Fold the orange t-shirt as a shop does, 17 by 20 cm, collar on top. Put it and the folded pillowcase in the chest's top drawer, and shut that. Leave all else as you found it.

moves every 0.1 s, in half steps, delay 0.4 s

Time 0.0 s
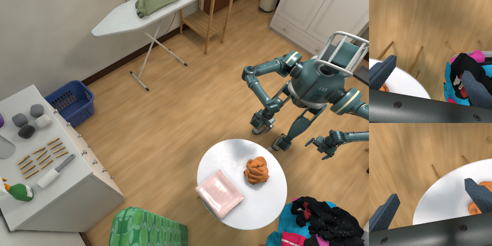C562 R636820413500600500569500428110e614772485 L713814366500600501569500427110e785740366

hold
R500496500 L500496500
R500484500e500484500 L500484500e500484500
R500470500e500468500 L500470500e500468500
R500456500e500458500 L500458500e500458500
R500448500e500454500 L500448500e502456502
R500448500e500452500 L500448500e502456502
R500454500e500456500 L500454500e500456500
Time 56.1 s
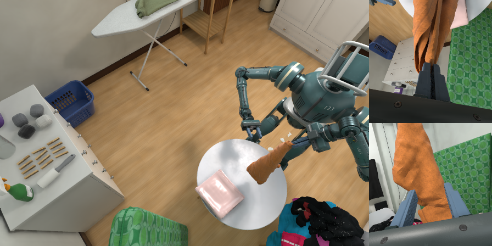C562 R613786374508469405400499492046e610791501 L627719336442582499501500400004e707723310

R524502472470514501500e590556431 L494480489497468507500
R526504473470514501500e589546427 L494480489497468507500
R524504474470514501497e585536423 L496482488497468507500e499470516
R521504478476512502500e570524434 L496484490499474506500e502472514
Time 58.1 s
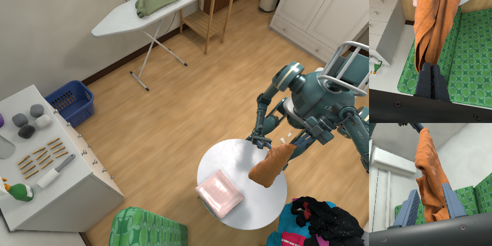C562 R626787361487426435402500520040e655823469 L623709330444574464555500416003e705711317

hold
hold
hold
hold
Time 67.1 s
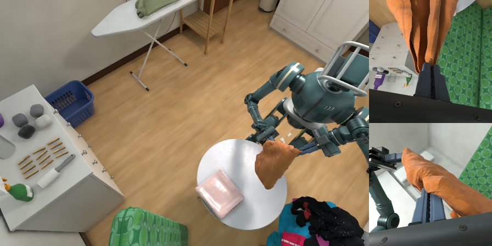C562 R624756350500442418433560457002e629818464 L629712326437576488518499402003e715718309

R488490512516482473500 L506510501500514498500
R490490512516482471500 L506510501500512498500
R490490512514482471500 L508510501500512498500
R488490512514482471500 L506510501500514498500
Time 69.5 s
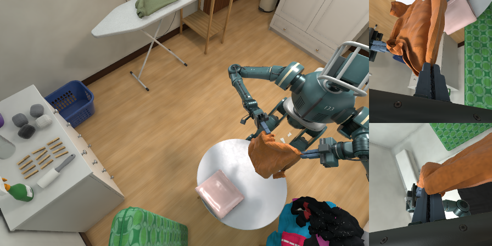C562 R615746362522476405535592484002e591772488 L635722326443580516473500404003e720729304

R490490502524492472500 L505516503498512498500e506506497
R492490501526494471500 L505518503500512498500e504506497
R490492502525494470500 L505516503500512498500
R490492502523494470500 L505514503500512498500
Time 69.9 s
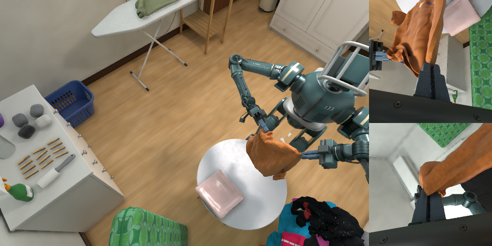C562 R612744365526483405553585499002e588755492 L637724327445581521464500407003e720731304

R492490501524494472500 L505516505500512498500
R492490503524494472500 L507516503498512498500
R492490503526494471500 L507516503498512498500
R490492504525494470500 L505516503499514496500
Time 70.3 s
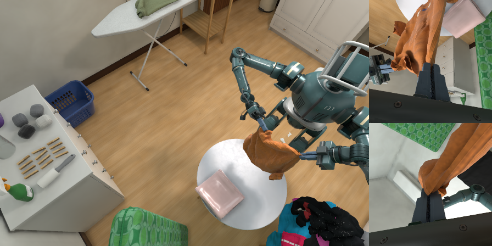C562 R610742365529494404568571516002e588742493 L638727327448582525456500410003e721732303

R492492501523494470500e513448490 L505516503499514496500
R490492502524494472500e511460492 L505516503500512498500
R490490504524494472500e511464490 L507516503498512498500
R493490505524494472500e511466490 L507516503498512498500
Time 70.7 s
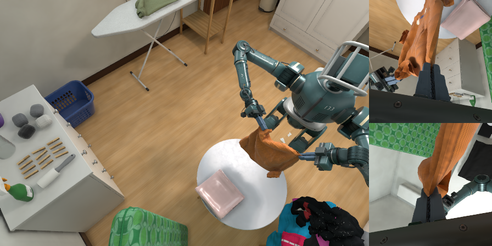C562 R608740366533505406580552530002e590728493 L639731328452583528449499414003e721734303

R493490505524494472500e508470489 L505516503500512498500
R490490504526494471500e506474487 L505516503500512498500
R492490503522494474500e504480487 L504514501500510498500
R494494503517496479500e502488489 L504510501500508498500
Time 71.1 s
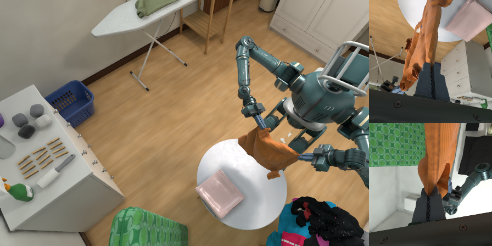C562 R606739366538513409587529540002e593719491 L640734329456584532441499420003e721736302

R496496503508498489500 L502506502
R500498500503498495500
hold
hold
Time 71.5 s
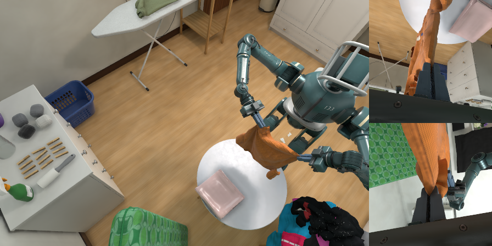C562 R605737367545520413588505547002e594713488 L641737329460584535435500424003e721738302

hold
hold
hold
hold
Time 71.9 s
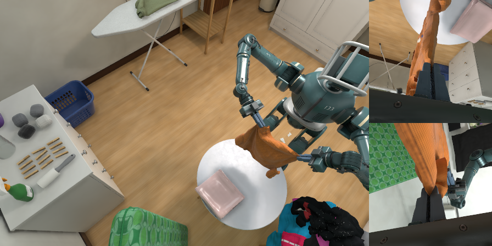C562 R604736368547521414588500548002e594712487 L641738329460585535434500425003e721739302

hold
hold
hold
hold
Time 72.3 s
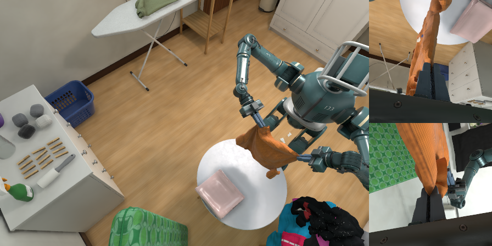C562 R604736367547521414588501548002e594712487 L641738329460585535434500425003e721739302

hold
hold
hold
hold
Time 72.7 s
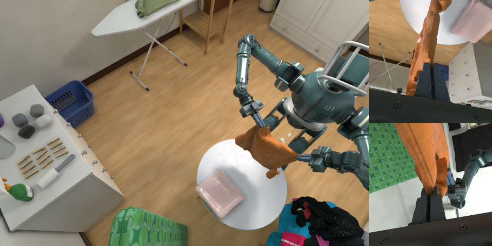C562 R604736367547521414588501548002e594712487 L641738329460585535434500425003e721738302

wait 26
R495506497500500498500 L497504494498502500500
R489512492498500498500e487520492 L494508487498502498500
R482518487495498497500e480532487 L489512480497500496500
R475524486495496497500e477538483 L484516476497500496500
R473526484495496495500e477540482 L484518474497500496500
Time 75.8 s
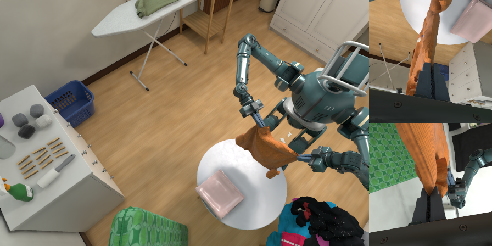C562 R604736367547521414588501548002e594712487 L641738329460585535434500425003e721738302

R475524482493498495500e479540481 L486518474495500497500
R475524482493498497500e482534479 L485516472495500497500
R475526484495498497500e484530478 L483516472495500497500
R475526484495498497500 L484516474497500496500
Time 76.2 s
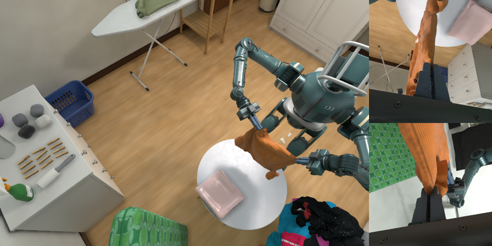C562 R602739365548518414587500549002e591718485 L639740326462586534433500425003e719739303

R477526483495496495500 L484518474497500496500
R477524482495496495500 L485518472495500497500
R477526482495498497500 L485518472495500497500
R475526484493498497500 L484516474495500497500
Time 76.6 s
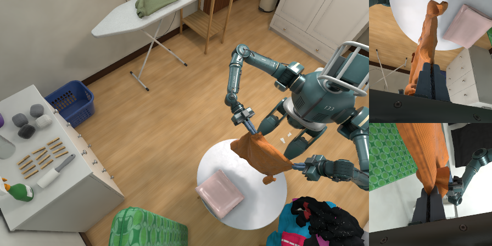C562 R596745361551513415586500551002e587725480 L636744320464588532433500425003e716739303

R475524484493496497500 L484516474497500496500
R480520487495498497500 L487512480497500496500
R486516490498498498500 L491510483
hold
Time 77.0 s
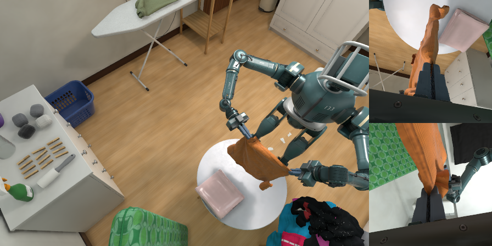C562 R591751357553508415585500553002e584730474 L632748314466589530433500426003e713739304

hold
R500500500
hold
hold
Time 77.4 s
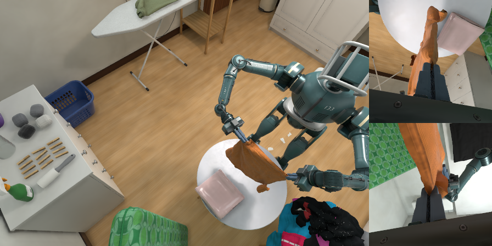C562 R586755355555503416584500555002e583734469 L629750310469591528433500426003e710738305

hold
hold
hold
hold
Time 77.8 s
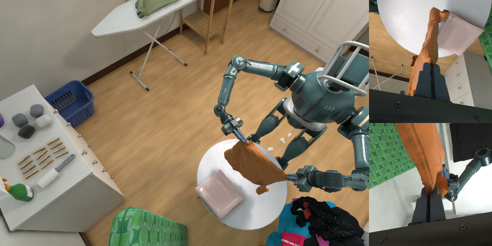C562 R586755354555503416584500555002e583734468 L629751309468591528433500426003e710738305

hold
hold
hold
hold
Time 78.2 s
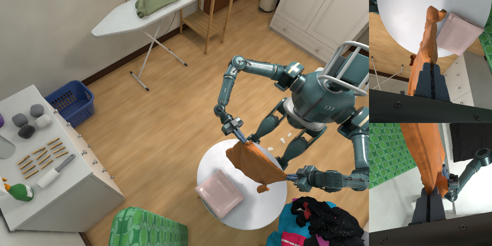C562 R586755354555503416584500555002e583734468 L629751309468591528433500425003e710738305

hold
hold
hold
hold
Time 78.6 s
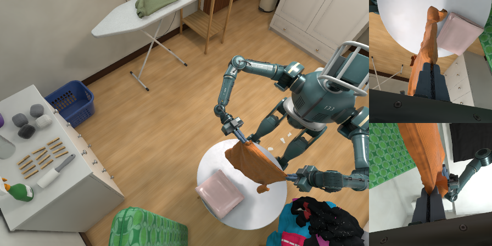C562 R586755354555503416584500555002e583734468 L629751309468591528433500425003e710738305

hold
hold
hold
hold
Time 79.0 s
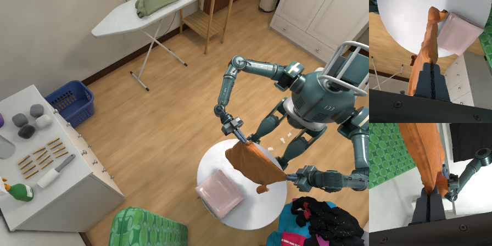C562 R586755354555503416584500555002e583734468 L629751309468591528433500425003e710738305

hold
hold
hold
R489502498 L489502498
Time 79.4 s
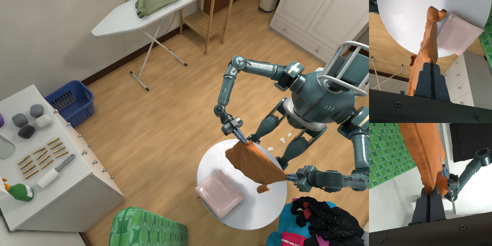C562 R586755354555503416584500555002e583734468 L629751309468591528433500425003e710738305

R477506498500498500500 L477504496
R461512494500494498500 L463508494
R450516494500494498500 L454508491
R448518492502494500500 L450508490
R448516492502494500500 L450508490
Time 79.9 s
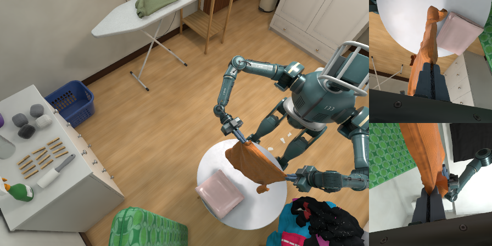C562 R585755354555503417583500555002e583734468 L628751309468591528433500425003e710738306

R448516490500494500500 L448510490
R448518492500496500500 L450512492
R459524499500496500500 L459518497498498500500
R471530507 L472524503
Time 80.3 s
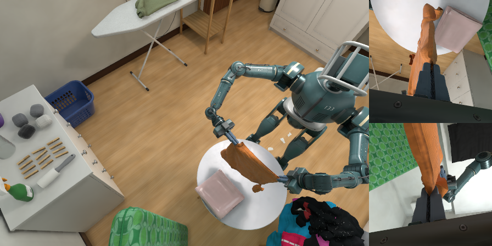C562 R575758353559503419581500559002e582737460 L618752308468591528433500426003e701737310

R486540512498498502500 L488536512496500503500
R497548519496500503500 L499546518
R507550521497500505500 L507550521497500505500e536540470
R512548522497500507500e495510519 L514548522497500507500
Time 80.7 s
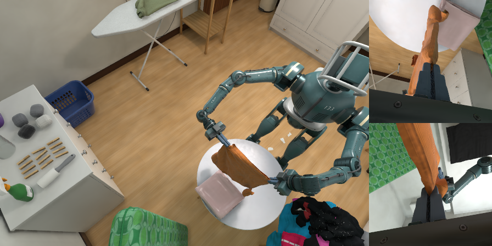C562 R565763352562503421579500562002e582743449 L608756306468591528434500425003e691734317

R520544521497500509500 L522544523495500507500
R524540520495500509500 L526540522493500507500
R528540522495500509500 L528538522493500507500
R528540522496500511500 L530538521493500507500
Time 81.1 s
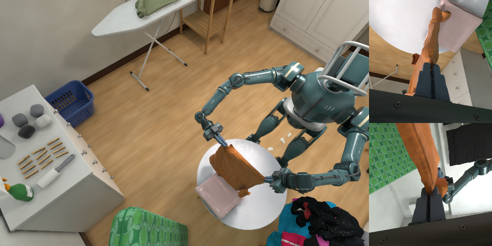C562 R565773356562503421578503562002e582748449 L608765310466591525434496425003e694741314

R531536515496500511500 L535538517493502507500
R536532510496500511500 L538534512493502507500
R541532505497500509500 L543530505493500507500
R543530501497500509500 L545528503493500507500
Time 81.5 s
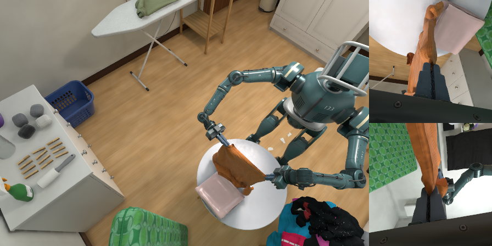C562 R569781360561504421578509561002e582749455 L613773314462590521434490425003e704749307

R544530499495500509500 L547530502495502507500
R544528499496500511500 L545530501495502507500e561514490
R543530501498500511500 L545530503495500507500
R543530503498500511500 L545530505493500507500
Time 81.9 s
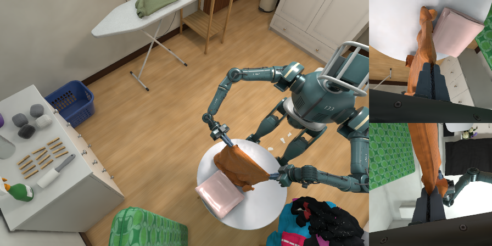C562 R578789362561506421578517561002e581751461 L622782317456589516435481426003e716755304

R541530505497502509500e500506512 L546532507493500505500
R542530507497502509500e503504516 L544530507495500505500
R542532507498500511500e502506512 L544532507495500505500
R539530506498500511500 L541530505495500507500
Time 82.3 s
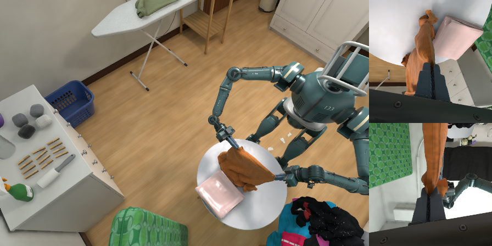C562 R586794362560508420576524560002e582752465 L631787318452587513436476427003e728759301

R533526505499502508500 L535528504497500505500
R523516502499502506500 L525516502497502505500
R512510502 L512508502
L504502501
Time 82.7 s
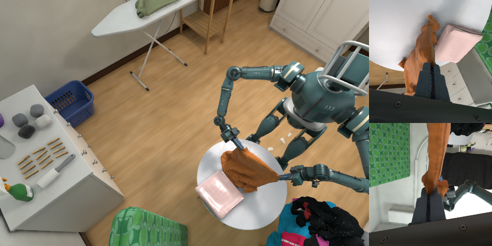C562 R595801363559511420575530559002e582754468 L640794319448585508437469428003e741761301

R500500500
hold
hold
hold
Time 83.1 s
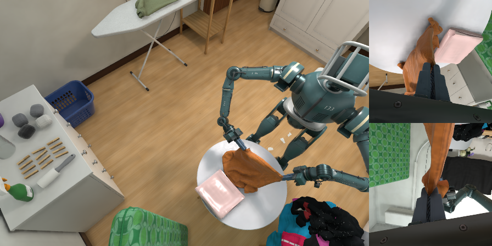C562 R601805364557513419574534558002e582755469 L646798320446584507438466429003e748763302

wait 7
R503506508501498504500 L505506507498498502500
R509512517499496508500 L509514517495498505500
R513518528498496511500 L515522528493500507500
R514526536496494513500 L518526538491500510500
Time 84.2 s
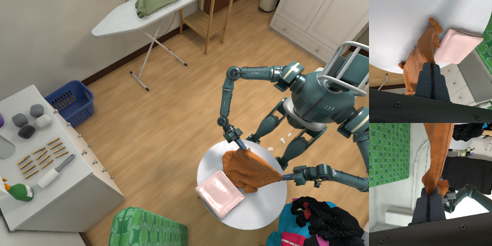C562 R601805364557513419574534558002e582755469 L646798320446584507438466430003e748763302

R517528540496494515500 L521528541491500510500
R517528540496494515500 L521528541491500510500
R519528540498492514500 L519528541491500510500
R518528538498492514500 L521530541491500510500
